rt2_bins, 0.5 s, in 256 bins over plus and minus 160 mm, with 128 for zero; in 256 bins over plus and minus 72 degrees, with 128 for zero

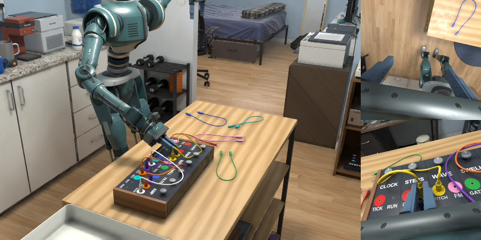R 620 -500 885, 87 7 -49, 8 -100 0, 11. L 329 253 1273, 0 0 -100, 0 -100 0, 110. Base. Camera 1294 -1695 1621, -44 80 -41, 88 48 1

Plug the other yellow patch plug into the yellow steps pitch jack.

0 128 128 117 128 129 128 255 128 128 128 128 128 128 0 128 128 128
